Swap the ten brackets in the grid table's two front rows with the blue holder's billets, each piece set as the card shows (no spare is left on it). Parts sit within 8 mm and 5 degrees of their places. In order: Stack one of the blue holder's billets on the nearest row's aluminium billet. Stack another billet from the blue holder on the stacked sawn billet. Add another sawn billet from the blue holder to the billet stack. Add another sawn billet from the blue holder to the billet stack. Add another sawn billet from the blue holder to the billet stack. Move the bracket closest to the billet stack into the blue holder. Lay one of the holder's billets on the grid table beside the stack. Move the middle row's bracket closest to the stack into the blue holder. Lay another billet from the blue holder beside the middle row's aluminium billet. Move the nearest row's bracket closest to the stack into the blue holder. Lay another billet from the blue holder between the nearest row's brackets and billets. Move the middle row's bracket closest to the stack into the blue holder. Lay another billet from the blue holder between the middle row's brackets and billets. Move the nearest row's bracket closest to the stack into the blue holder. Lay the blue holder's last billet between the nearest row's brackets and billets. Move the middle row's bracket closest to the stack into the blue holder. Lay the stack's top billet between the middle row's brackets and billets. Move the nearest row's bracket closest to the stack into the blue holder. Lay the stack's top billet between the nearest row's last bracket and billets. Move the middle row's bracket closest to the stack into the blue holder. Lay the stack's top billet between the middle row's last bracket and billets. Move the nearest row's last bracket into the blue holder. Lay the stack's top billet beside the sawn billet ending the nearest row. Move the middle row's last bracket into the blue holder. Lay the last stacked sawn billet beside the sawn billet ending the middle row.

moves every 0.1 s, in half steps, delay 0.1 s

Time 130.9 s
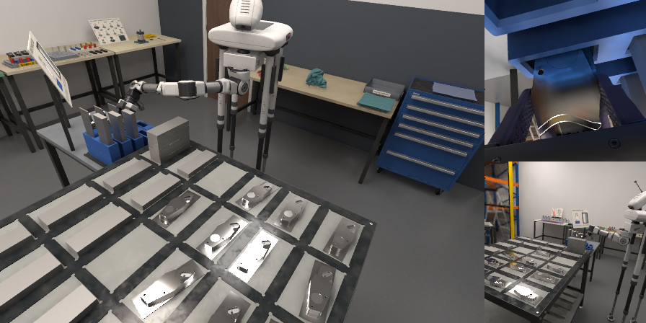C536 R332690592461570440583499445068e434632589

hold
R502500501500500500514
hold
hold
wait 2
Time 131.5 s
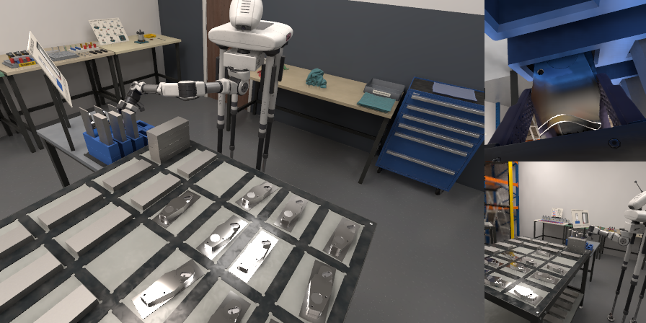C536 R332690592461570440583499445081e434632589

hold
R501496503
R504490508
R510480517
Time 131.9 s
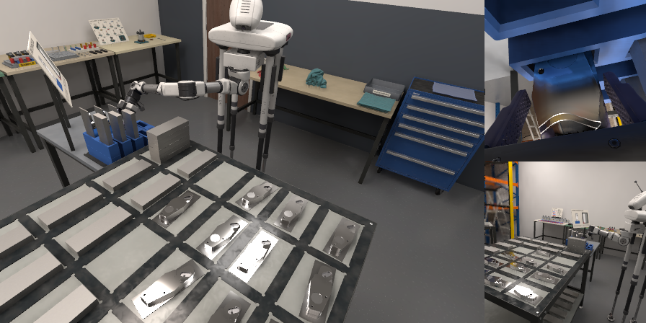C536 R333689593461570440583499445082e434631589

R519470525
R525468527
R530476523
R542484509501500498514
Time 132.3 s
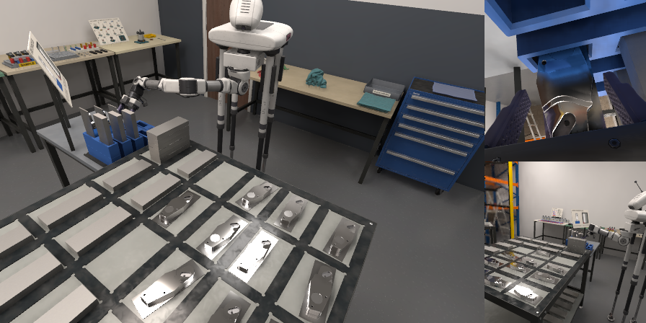C536 R338683598461570440583499445082e436627588

R558488489
R570490468
R577490450e570486446
R572490447
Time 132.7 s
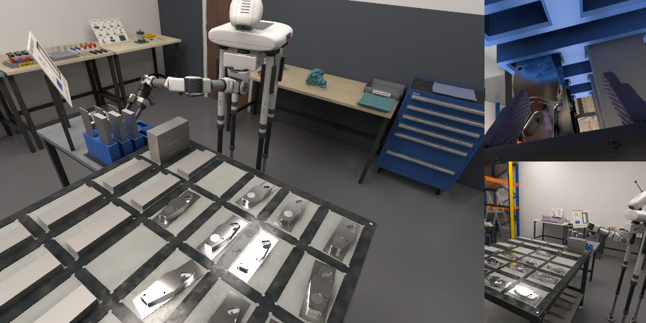C536 R352681593461570440583499445095e448623578

R561492452
R543494464
R527496475
R513498487
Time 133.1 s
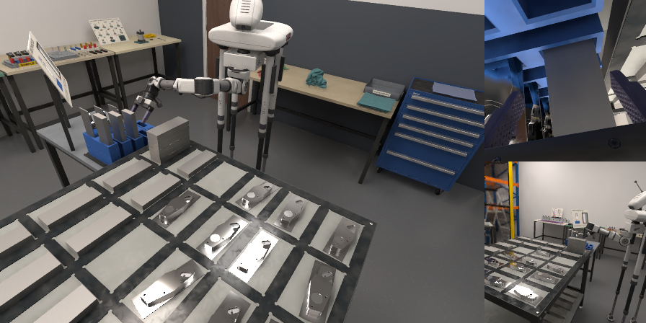C536 R362680585461570440583498445096e459621572

R504500493
R501500498
hold
hold
R492512490
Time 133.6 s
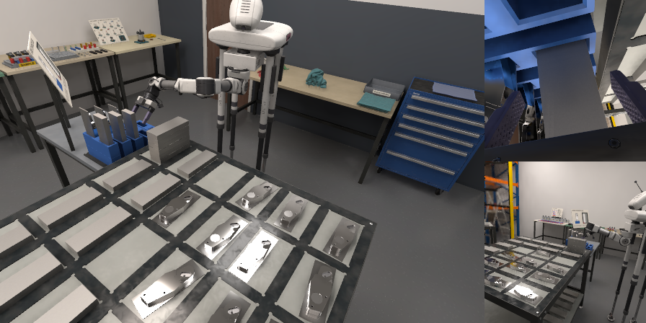C536 R363680584462570440583498445096e460620572

R486524478
R480536469
R476542467
R480536469
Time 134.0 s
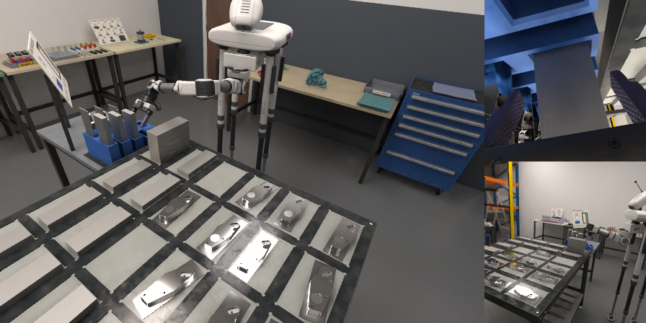C536 R360685579462570440583498445096e458625571

R486526478
R492512490
hold
R500500500
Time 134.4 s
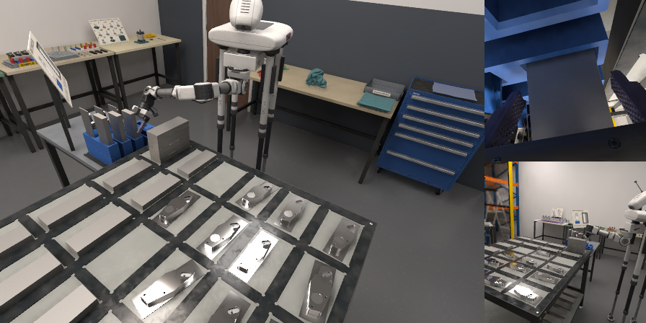C536 R357690575462570440583498445096e457627571

R500500500502500501460
R500500500502500501460
R500500500500500500460
hold
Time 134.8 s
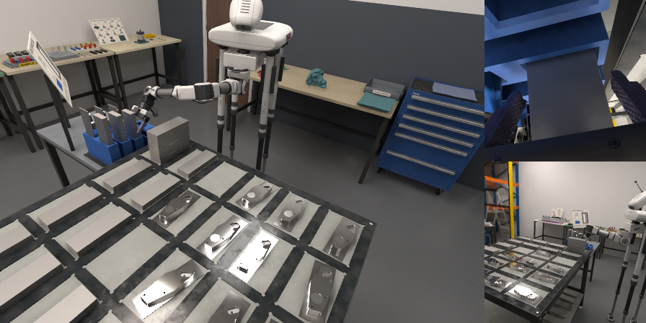C536 R357690575461570440583499445096e458627571

hold
R501500498500500500460
R500500500500500500460
R500500500500500500490
R500496500500500500490
R500480500500500500490
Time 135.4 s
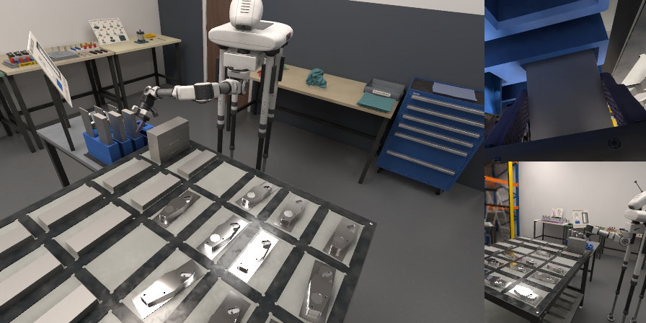C536 R357690575462570440583499445075e458627571

R500458500
R500424500
R502400504e512462503
R502408504e512466503
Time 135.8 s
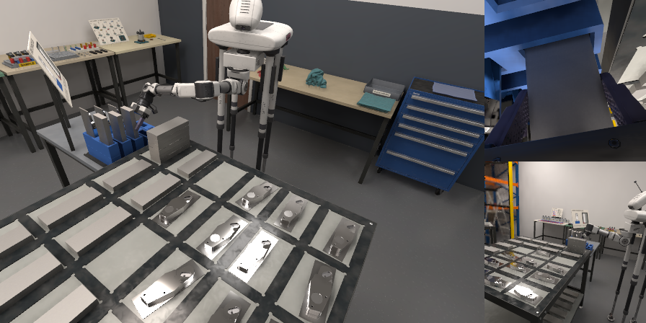C536 R357681575462571441583498445075e460621572

R501434503e507474504
R501464503e502484504
Re501490503
hold
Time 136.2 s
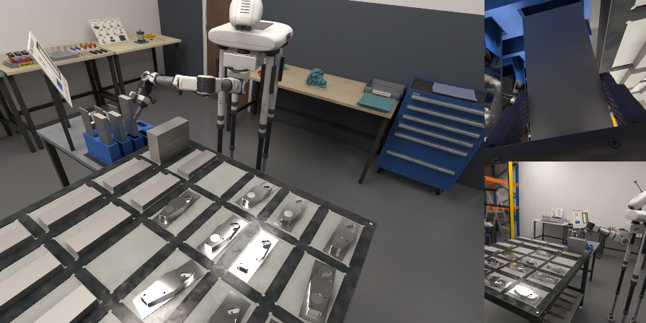C536 R357670575462571441583499445075e460618572

hold
R507488497499498504500
R512484493500494507500
R523478484505488511500
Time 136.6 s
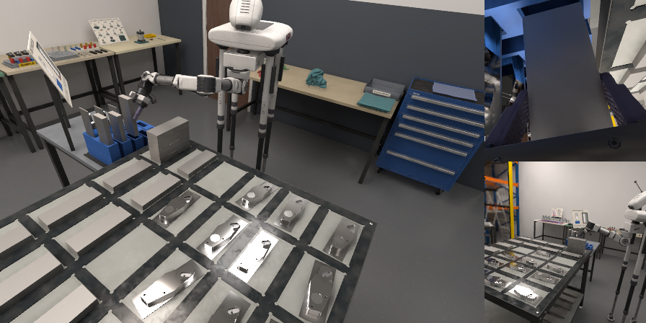C536 R358669574462571441584500446075e462617572

R533474479507484514500
R545468470509480518500
R550462466513476521500
R552460463514472522500
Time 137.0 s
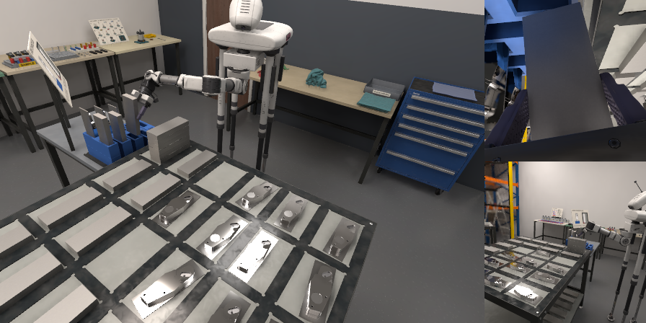C536 R366665569461571441590514458075e472617567

R550462461513472523500
R548462460512472522500
R547462459513474523500
R543464461514474522500
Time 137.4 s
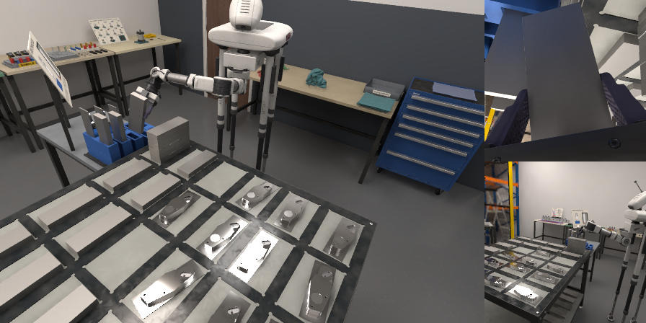C536 R376658560462571440592532480075e485617564

R541464460514472522500
R538464458513472523500
R536466457512474522500
R534468457512474522500
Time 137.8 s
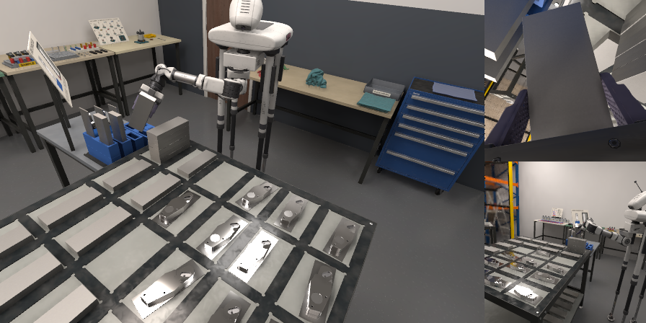C536 R385652551462571441587549503075e495619562

R532468456514472522500
R532470456514472522500
R534472457513474523500
R534474457513474523500e532522495
